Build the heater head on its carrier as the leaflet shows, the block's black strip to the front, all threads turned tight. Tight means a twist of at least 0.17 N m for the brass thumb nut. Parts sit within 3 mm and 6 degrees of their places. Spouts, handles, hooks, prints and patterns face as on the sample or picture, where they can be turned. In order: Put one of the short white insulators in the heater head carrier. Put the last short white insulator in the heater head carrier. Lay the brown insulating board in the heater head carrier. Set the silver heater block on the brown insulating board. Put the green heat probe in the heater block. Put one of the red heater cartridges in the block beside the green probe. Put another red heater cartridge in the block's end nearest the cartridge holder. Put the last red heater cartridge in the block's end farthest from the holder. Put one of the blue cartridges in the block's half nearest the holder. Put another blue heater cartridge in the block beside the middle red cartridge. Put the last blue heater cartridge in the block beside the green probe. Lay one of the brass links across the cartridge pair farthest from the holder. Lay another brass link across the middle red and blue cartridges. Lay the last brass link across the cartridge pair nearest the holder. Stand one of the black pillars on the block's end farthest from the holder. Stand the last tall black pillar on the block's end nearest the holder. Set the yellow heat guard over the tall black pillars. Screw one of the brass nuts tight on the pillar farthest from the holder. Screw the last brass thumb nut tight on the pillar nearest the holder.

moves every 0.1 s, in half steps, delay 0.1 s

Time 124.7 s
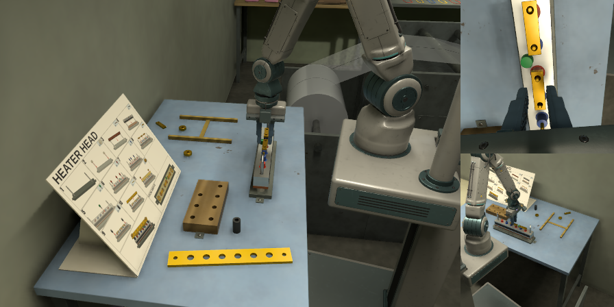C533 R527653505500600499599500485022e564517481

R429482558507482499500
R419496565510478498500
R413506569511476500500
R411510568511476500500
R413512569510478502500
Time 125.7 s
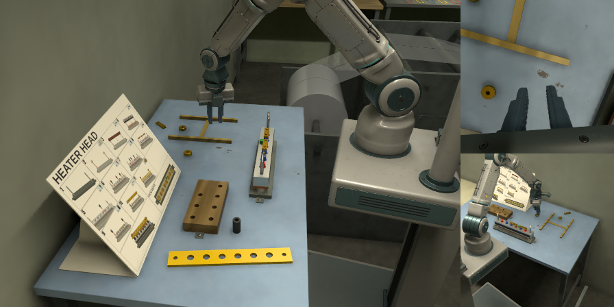C533 R487652538497599515597499523022e540534489

R414512567509478504500
R412512566511476505500
R410512566510476507500
R411514568508478506500
R411514568508478506500
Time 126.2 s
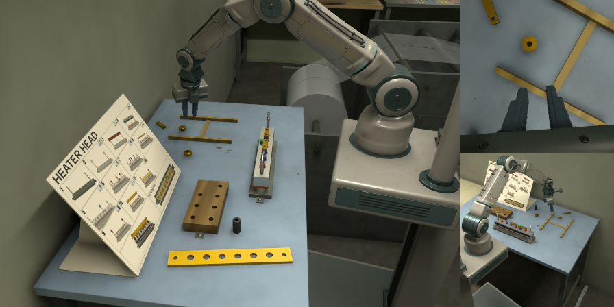C533 R464656556490597522590499543022e529549500

R412518566510476507503
R413526565510478507500
R419536561508480506500
R435548548506482507500
R455554533504488506500
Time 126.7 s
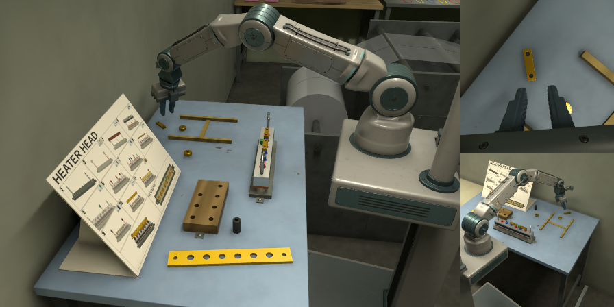C533 R442662573482595526580499560025e521572514

R476544516503494503500
R491530507
R497512501
hold
hold
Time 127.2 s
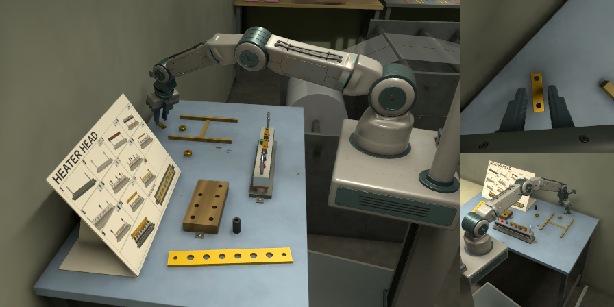C533 R435672578478594527576499565025e519585519

hold
R501512498498500499500
R501524498
R502528501
R502518501
R500508500
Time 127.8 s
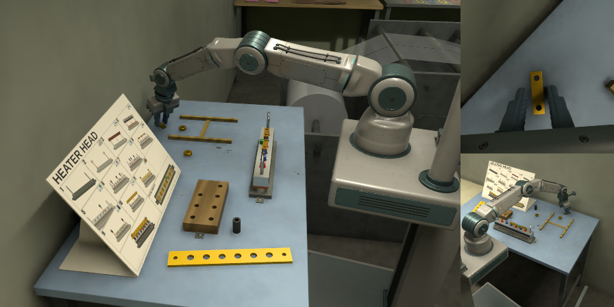C533 R436676578479594526576499565025e518588519

hold
R500502500
hold
R500500500500500500475
hold
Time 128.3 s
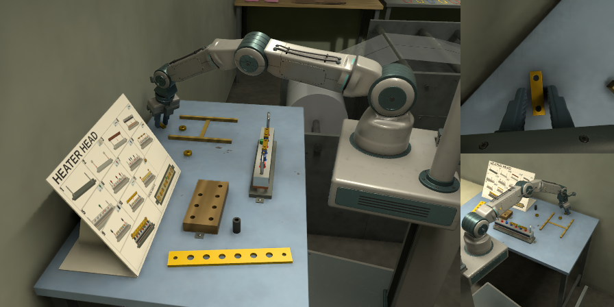C533 R436677577479594526576499565025e518589519

hold
hold
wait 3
Re505496509
hold
hold
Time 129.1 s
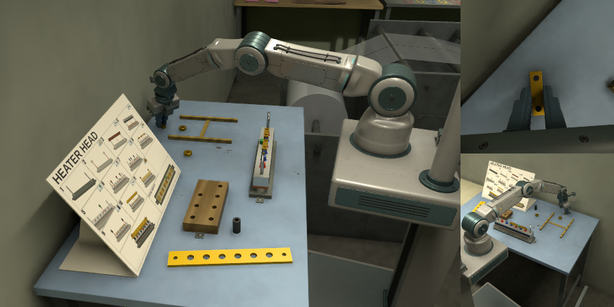C533 R435677577479594526576499565014e519589520

hold
hold
R504482495500502500500
R512464488500504500500e508450492
R535448465500510500500e513406471
R560448443498516499500e517382446
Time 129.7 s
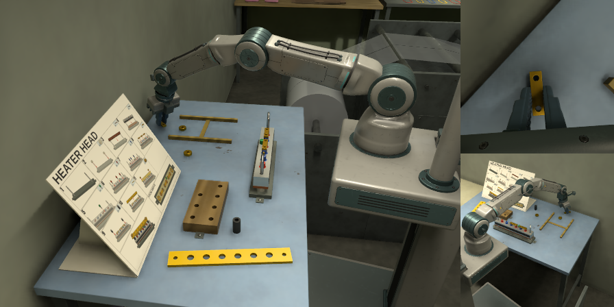C533 R436673576479594527577499564014e519584520

R574454425500518500500
R578464421501520498500
R583472420499522497500
R583472420498522499500
R583474419498522499500
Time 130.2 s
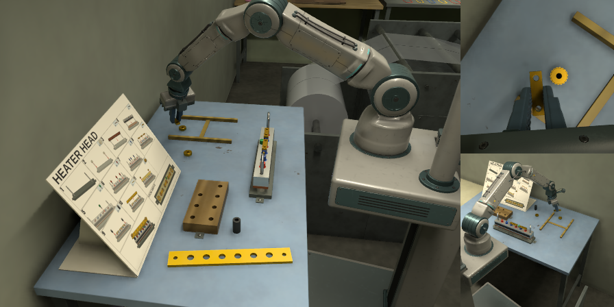C533 R454663558483594530586500550014e525556502

R582476418501522498500
R582476418501524498500
R581476420501524498500
R581476420498522499500
R581476420498522499500
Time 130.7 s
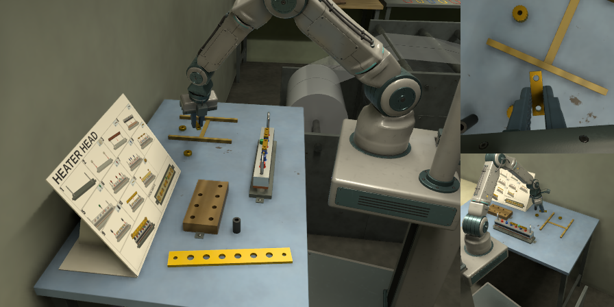C533 R476656537489594533595500532014e535540481

R582476418499522497500
R582476418501522498500
R579476419501522498500
R579474419500522500500
R582476418500522500500
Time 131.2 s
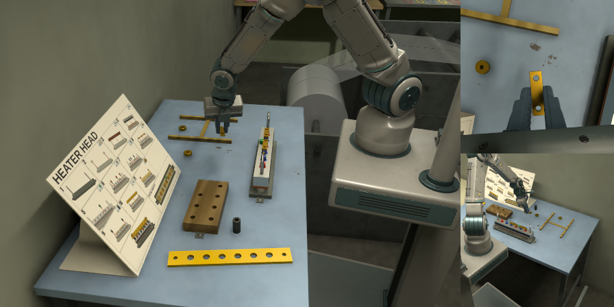C533 R495650518495594533599500515014e549529463

R582478418501522498500
R582482418499522497500
R578488421499522497500
R570504430500518500500
R554520445500514500500
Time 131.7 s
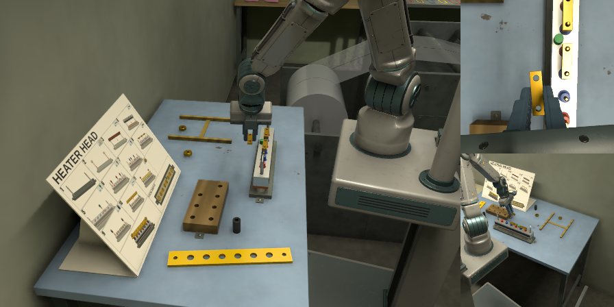C533 R515644496502594533600500495014e569522450

R531528470
R511526490498504499500
R503516499
hold
hold
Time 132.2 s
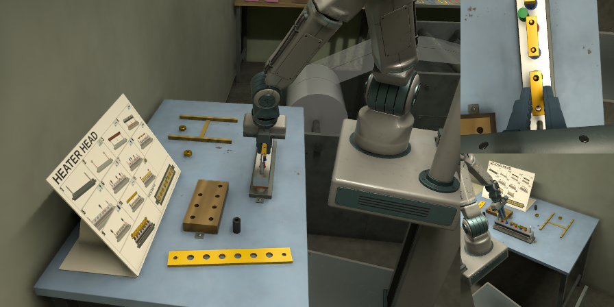C533 R525649487505594533599500486014e571524445

hold
hold
hold
R497506501503500499500
R497512501504500500500
R498518499
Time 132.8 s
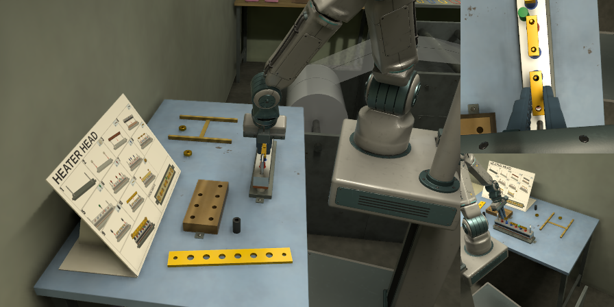C533 R525650487505594533599500486014e570524444

R500518500
R500518500
R500516500
hold
hold
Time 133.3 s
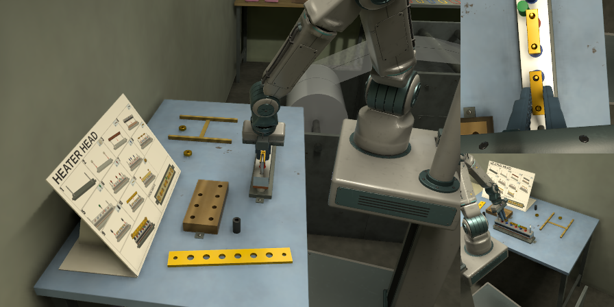C533 R525654487505594535599500486014e567527442

hold
hold
R500502500501500498510
R499502502501500498508
hold
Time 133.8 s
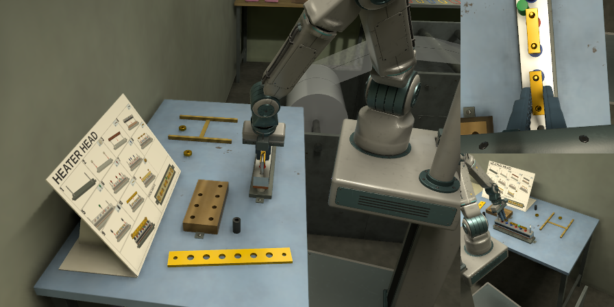C533 R525655487505594535599500486014e566527442

hold
R500490500
R497474501
R477462507496496500500
R446462518488490502500
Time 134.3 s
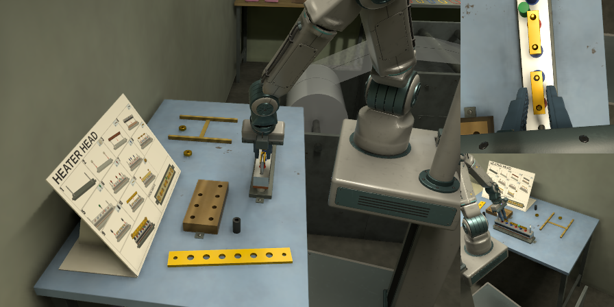C533 R524653487505594535599499486022e568526442

R417470531482484501503
R403484538478482501500
R396494540478480501500
R394500539478480501500
R394504539476480500500
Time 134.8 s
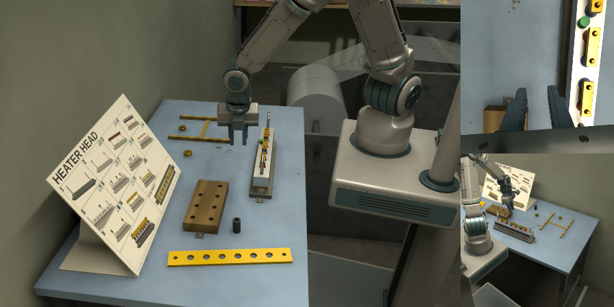C533 R504646494501598520600499500025e559524459

R394504539476480500500
R393504541477480499500
R396504540477480497503
R396508538476480496500
R396510538476480496500
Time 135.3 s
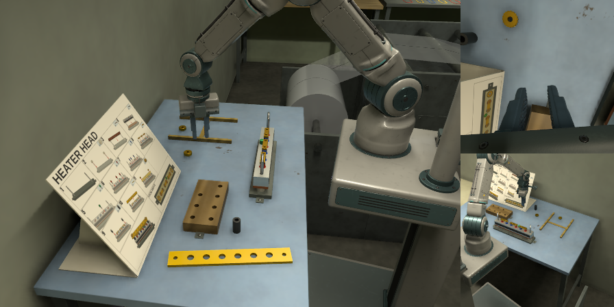C533 R476648505501600500598499518028e540534478

R398518539477480497500
R401530538478482495500
R418548532483484495500
R442564523488488497500
R467562512492494499500
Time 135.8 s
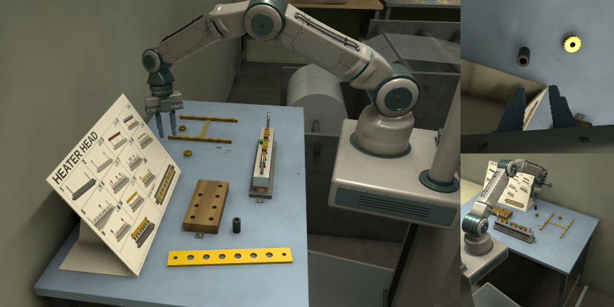C533 R451654515508598481594499535028e522560497

R486544503
R496524500
R501510498
hold
R500500500
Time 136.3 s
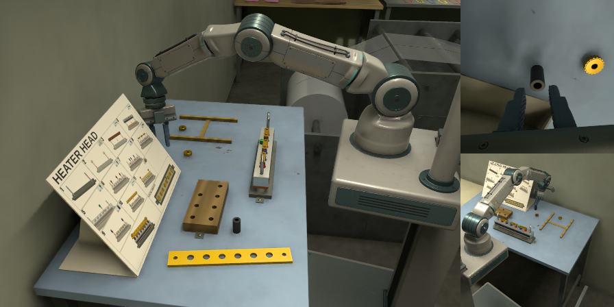C533 R447664516509597477593500537028e517572501

hold
R500504500
R500516500
R500526500
R500532500
R500530500
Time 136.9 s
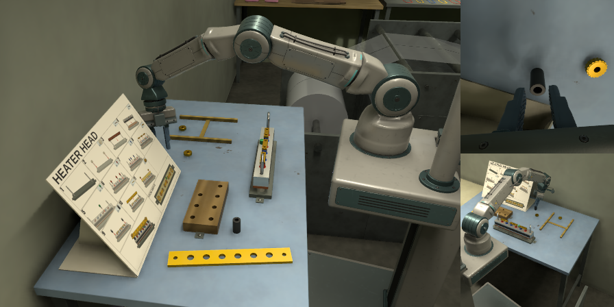C533 R447667516509597478593500537028e517574501

R500524500
R500512500
hold
hold
R500500500500500500472
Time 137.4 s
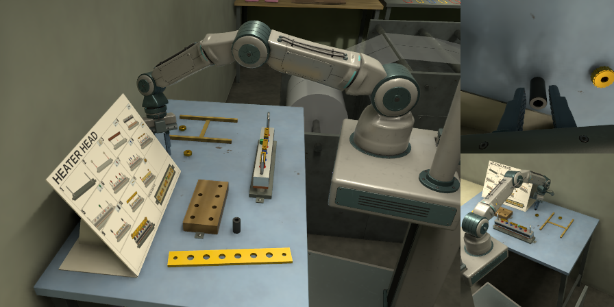C533 R447672516509597477593500537028e516577501

hold
hold
hold
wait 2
R504482502
R514464504
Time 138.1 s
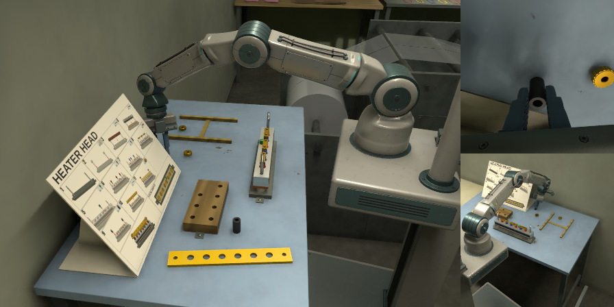C533 R447672516509597477593500537020e516577501

R539444510
R569436517
R589436521
R596444524
R598450525e553414495
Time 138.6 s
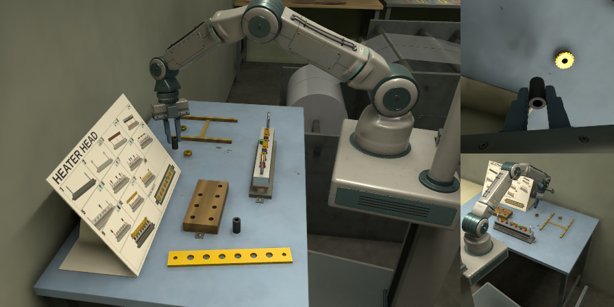C533 R457661519509597478593500537020e524557501

R598452525e556420496
R601454524
R602454527
R600454526
R600454526
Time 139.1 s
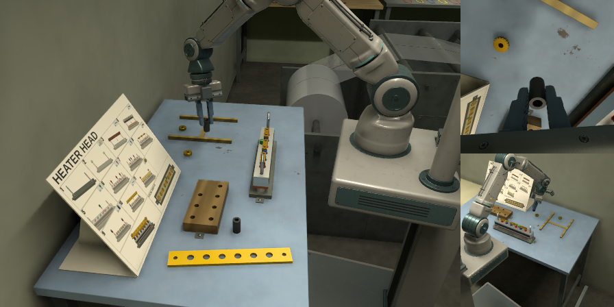C533 R485647526509597477593500537020e539536501

R600456526
R601456524
R602456527
R602460527
R602466527
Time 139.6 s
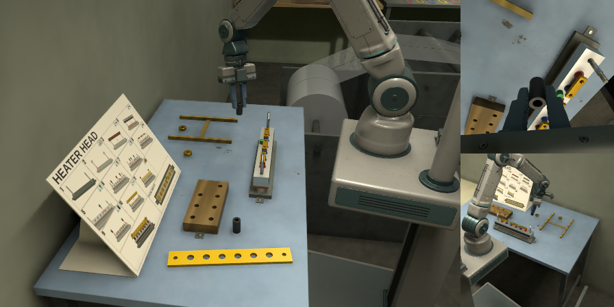C533 R511635532509597477593500537020e558521501

R596478524
R573500519
R545520513
R519528506
R506526502
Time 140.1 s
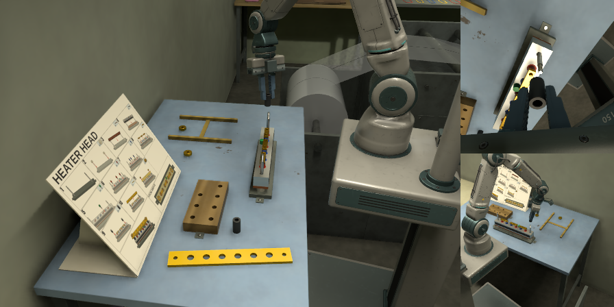C533 R532632537509597477593500537020e570515502

R500514500
hold
hold
R498506499
R498516499
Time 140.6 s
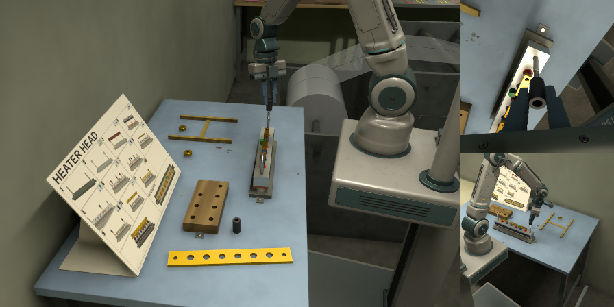C533 R533636537509597477593500537020e568516503

R500524500
R500528500
R500536500
R500542500500502500500
R500550500
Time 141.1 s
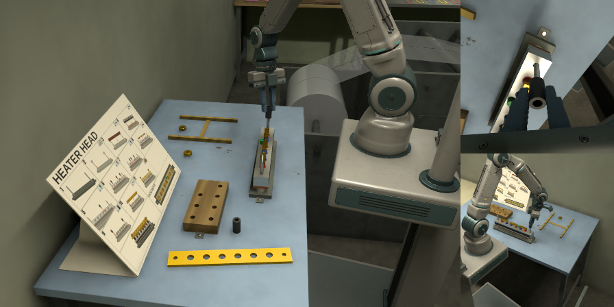C533 R533644537509597477593500537020e564519505

R500554500
R500544500
R500526500
R500510500
R500504500
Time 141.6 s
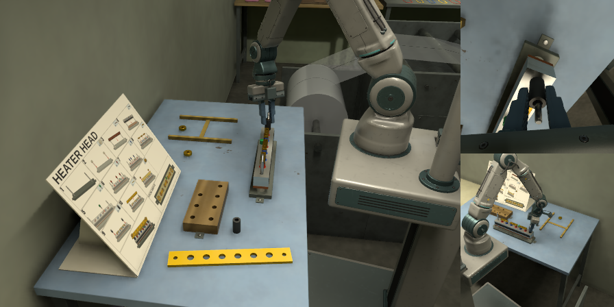C533 R533654537509597477593500536020e557524510

hold
hold
R500502500500500500510
R500502500500500500508
hold
hold
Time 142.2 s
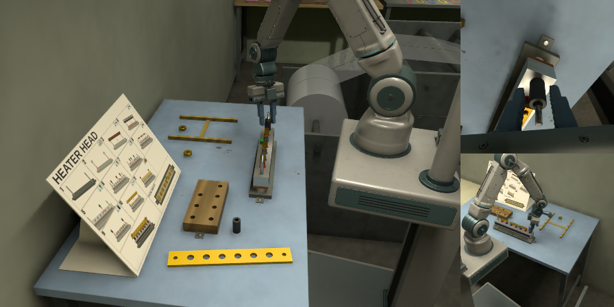C533 R533655537509597477593500536028e557525510

R500488500
R500470500
R499442493
R496414485
R490408463502502501500
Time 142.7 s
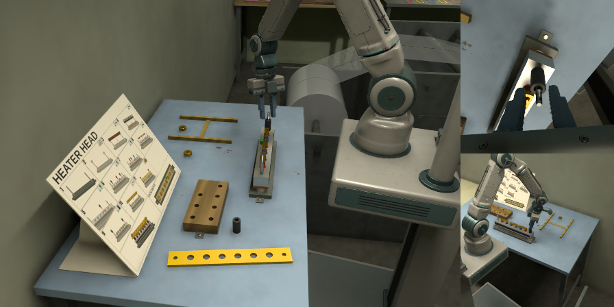C533 R533646536509597477593500536028e560521507

R482422436504504502500
R476450411506506501500
R473478397506508501500
R471500391506508502500
R471512391506508502500
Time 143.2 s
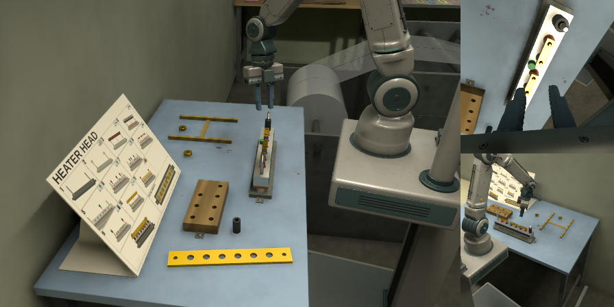C533 R527632516507598481595499531028e575512494

R471516391507508503500
R471518391507508503500
R471518391506508502500
R470518393506508502500
R470520393506508502500
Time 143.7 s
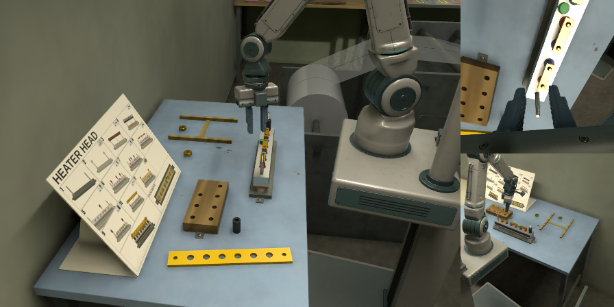C533 R520636491504599487597500525028e575512485

R471518391507508503500e476514446
R473518392508508501500
R471518391506506501500
R472524394506508502500
R471530396506508502500
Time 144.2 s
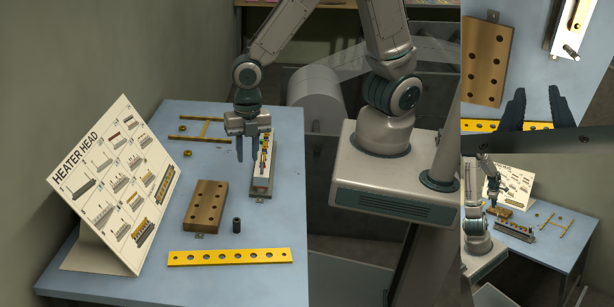C533 R511641460502600494598499518028e569516471

R474542399506508501503
R476558409506506501500
R481570428504504502500
R488576453501502503500
R493568475502502501500
